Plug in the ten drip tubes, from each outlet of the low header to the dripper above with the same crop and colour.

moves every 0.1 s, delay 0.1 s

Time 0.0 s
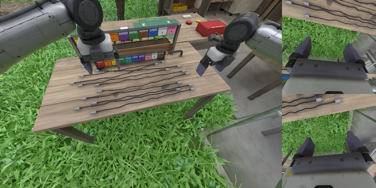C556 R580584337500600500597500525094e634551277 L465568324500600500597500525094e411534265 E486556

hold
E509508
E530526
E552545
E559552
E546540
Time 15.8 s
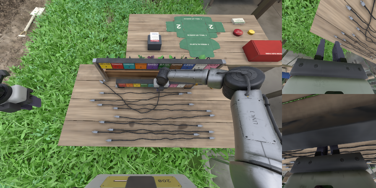C569 R534673325500600498600500499012e593582291 L388604277500600500594500534025e348566207 E500569

hold
hold
hold
R500498497500500500513
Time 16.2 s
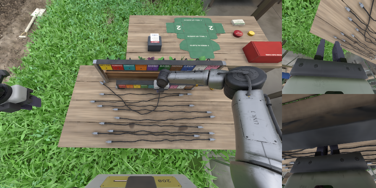C569 R534674324500600499600500499012e593582291 L388604277500600500594500534025e348566206 E500569

hold
hold
R500498497
hold
hold
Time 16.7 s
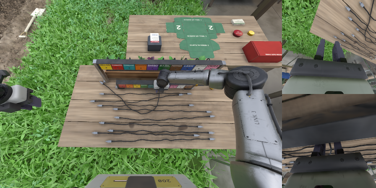C569 R534673323500600499600500499025e593582291 L388604277500600500594500534025e348566206 E500569

hold
hold
R500490493
R501479484500500500495
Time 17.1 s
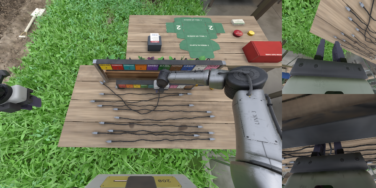C569 R534672322500600499600500499025e594581290 L388604277500600500594500534025e348566206 E500569

R504472471501503501500
R509473460501506501500e529479489
R519476456501512501500e534482484
R527479458500517502500e539486478
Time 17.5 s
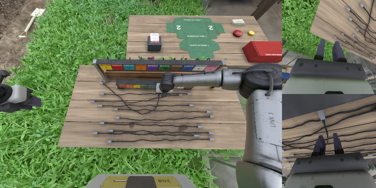C569 R538661308499600501600501490020e605573286 L388604277500600500594500534025e348566206 E500569

R532482461500520503500
R533483464500520503500
R532483467500520502500
R531484473500520502500
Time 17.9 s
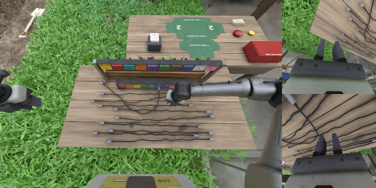C569 R551653293495600502593505463020e623569273 L388604277500600500594500534025e348566206 E500569

R531487482501521502500
R532489492501521502500e530495465
R532491503501520502500e525495468
R532493513502520502500e520495472
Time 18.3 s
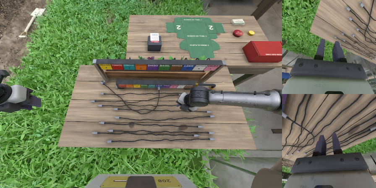C569 R564648289493600506578509437020e636567259 L388603277500600500594500534025e348566206 E500569

R532496524502520502500e513498479
R532498532502520502500e509496486
R532501538502520502500
R531502539502520501500
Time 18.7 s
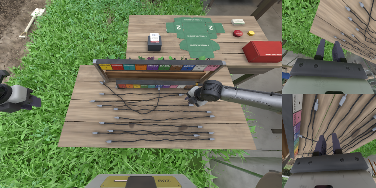C569 R577647301493599510556513418020e640566252 L388604277500600500594500534025e348566206 E500569

R528507536502521501500
R524512532503520501500
R519520526503520501500
R515527520503520500500
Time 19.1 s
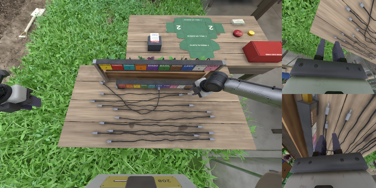C569 R587652314495599515530516406020e639569253 L388603277500600500594500534025e348566206 E500569

R510535513503520500500e492514511
R506541508503520500500e490516513
R502538503503516500500
R501531501502512500500
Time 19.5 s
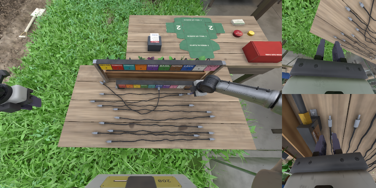C569 R590667318499598520504520402020e635576258 L388604277500600500594500534025e348566206 E500569

R500516500501507500500
R500506500
R500500500
hold
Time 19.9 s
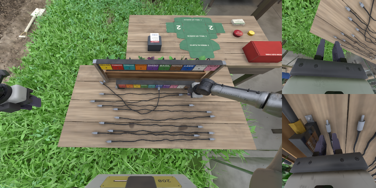C569 R590672318501598521497521402020e634578259 L388604277500600500594500534025e348566206 E500569

hold
hold
R501510502500501500500
R501521505500503500500
R500527506
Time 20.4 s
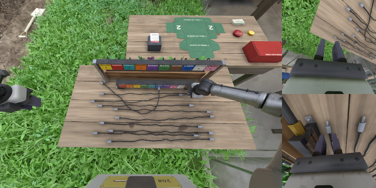C569 R591676319501598520496520402020e633581261 L388604277500600500594500534025e348566206 E500569

R500525505
R501515503
R501506501
hold
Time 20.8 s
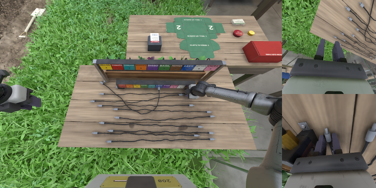C569 R591683320501598520495521402020e630585263 L388604277500600500594500534025e348566206 E500569

R500500500500500500480
hold
hold
hold
hold
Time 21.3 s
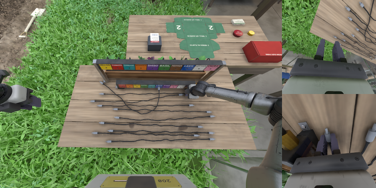C569 R591683320501598520495520402012e630585263 L388604277500600500594500534025e348566206 E500569

hold
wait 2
R499488497e504491498
R497478494500497500500e507485496
R492479492499491500500
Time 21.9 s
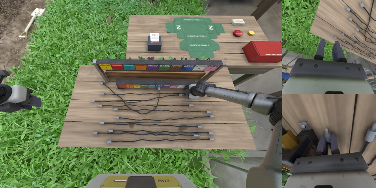C569 R591680320501598521495521402012e632581262 L388603277500600500594500534025e348566206 E500569

R487490489498484500500
R482497489497481500500
R482500490497480500500
R483500491497480500500
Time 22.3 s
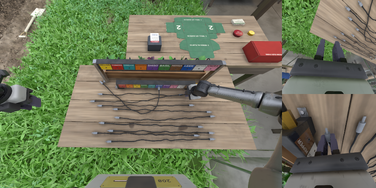C569 R585675315497598518517518403012e632579262 L388603277500600500594500534025e348566206 E500569

R483500492498480499500
R482501492498480499500e492498510
R482501494497480499500e491495512
R482500496497480499500
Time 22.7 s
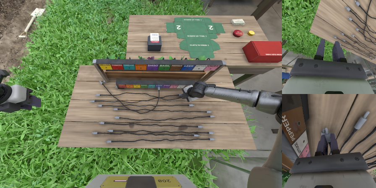C569 R578676312494599513544514411012e629579266 L388603277500600500594500534025e348566206 E500569

R482500497498481499500
R481500497498481499500
R481501498498480498500e490502510
R481500499498480498500e490508508
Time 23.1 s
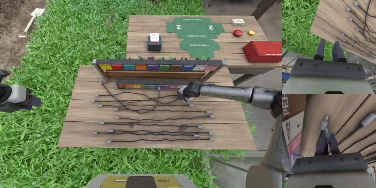C569 R570675311493599508567511427012e625578270 L388603277500600500594500534025e348566206 E500569

R482500500498480498500e489507509
R482499500499481498500e487501512
R482499501499481498500
R482498501499480498500
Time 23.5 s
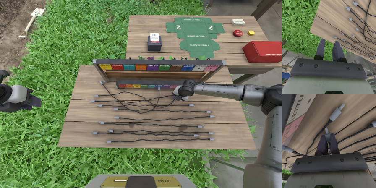C569 R563675311494600504585507449012e620580275 L388603277500600500594500534025e348566206 E500569

R482497502499480498500
R482496502499480497500
R483495503499481497500
R483495505499481498500
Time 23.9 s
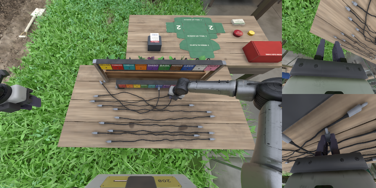C569 R555674311497600501597503475012e613579280 L388603277500600500594500534025e348566206 E500569

R483495507500482498500e482495513
R484496512500486498500e481495513
R486497518500492499500
R492499514500497500500
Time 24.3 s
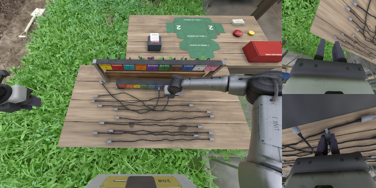C569 R549673315500600500600500497012e606578285 L388604277500600500594500534025e348566206 E500569

hold
hold
R500500499500500500500
hold
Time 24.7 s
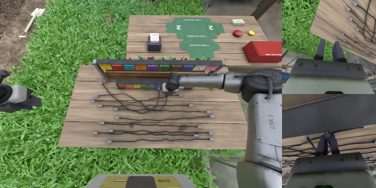C569 R548673318500600500600500499012e605578285 L388604277500600500594500534025e348566206 E500569

hold
R501499504
R501499509
R500499514
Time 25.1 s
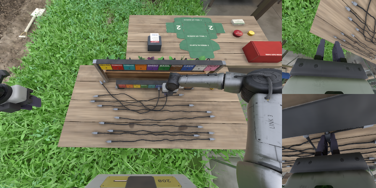C569 R548672319500600500600500499012e605578286 L388604277500600500594500534025e348566206 E500569

R500500516
R500498517
R500495521502500500500
R500495521
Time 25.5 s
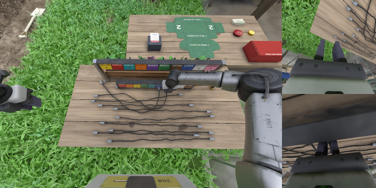C569 R548673323500600498600500499012e603579287 L388604277500600500594500534025e348566207 E500569

R501494523504500500500
R501494523
hold
R500497509e500495501
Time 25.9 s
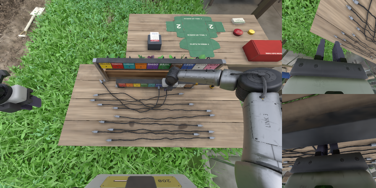C569 R548672325500600497600500499012e602579288 L388604277500600499594500534025e348566207 E500569

R500499499504500500500
R500499497
hold
hold
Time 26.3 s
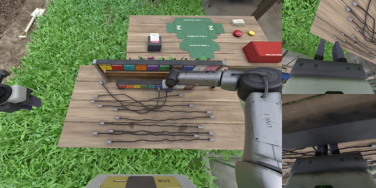C569 R548673324500600500600500499012e603579287 L388603277500600500594500534025e348566206 E500569

hold
R500498498500500500513
hold
hold
hold
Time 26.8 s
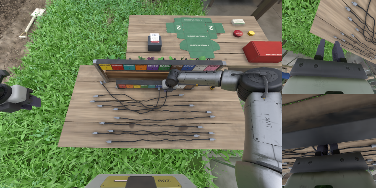C569 R548673324500600500600500499016e603579287 L388603277500600500594500534025e348566206 E500569

hold
hold
hold
hold
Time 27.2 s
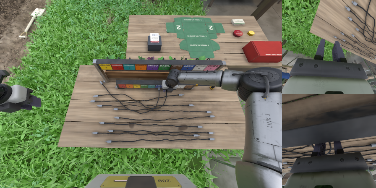C569 R548672324500600500600500499025e603578287 L388604277500600500594500534025e348566206 E500569

R500491493
R500480485500500500475
R505474475
R514477470
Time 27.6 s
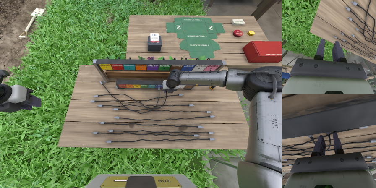C569 R548666318500600501600500499025e607574285 L388604277500600500594500534025e348566206 E500569

R528496481
R538516499e519504486
R536525508
R527520508
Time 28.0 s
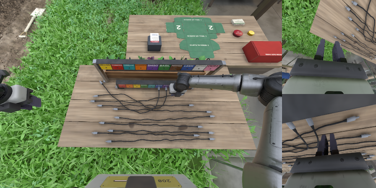C569 R561669315500600500600500499000e616574279 L388604277500600500594500534025e348566206 E500569

R514513504
R505505501
hold
hold
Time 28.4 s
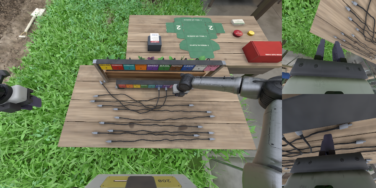C569 R565672316500600500600500499000e617576278 L388604277500600500594500534025e348566206 E500569

R500506500
R500513500
R500519500
R500520500e498520498
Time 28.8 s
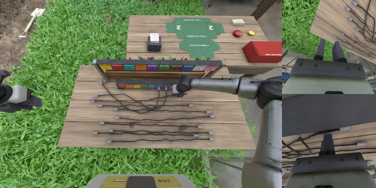C569 R565677316500600500600500499000e616579278 L388604277500600500594500534025e348566206 E500569

R500520500e499519497
R500517498
R501509492
R502501484
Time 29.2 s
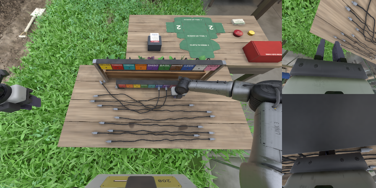C569 R565682315500600501600500499000e616584277 L388603277500600500594500534025e348566206 E500569

R503491479
R503480483499501500525
R503473491500506500500
R503473497500512500500
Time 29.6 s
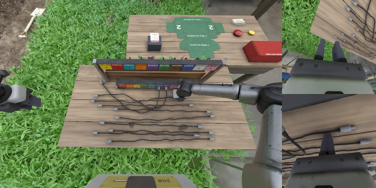C569 R566676308500600500600500496003e621580273 L388603277500600500594500534025e348566206 E500569

R503483500500516500500
R504493501499518500500e504496497
R504499501499519500500e502500498
R504499502500520500500e503500497
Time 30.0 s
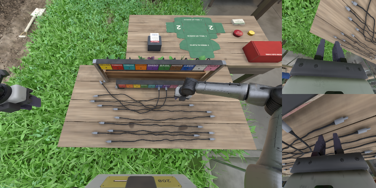C569 R568671309500600500596500472025e624578272 L388603277500600500594500534025e348566206 E500569

R504499501500520500500e503501497
R504499501500519500500e503501497
R504499502500519500500e503501497
R504499502500519500500e503500497
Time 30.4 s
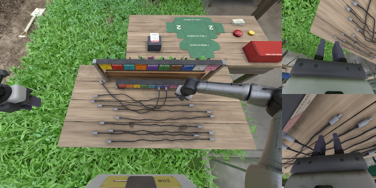C569 R569670309500600500584500446025e625579270 L388603277500600500594500534025e348566206 E500569

R504499502500519500500
R504499501500519500500
R505499501500520500500
R505499501500520500500
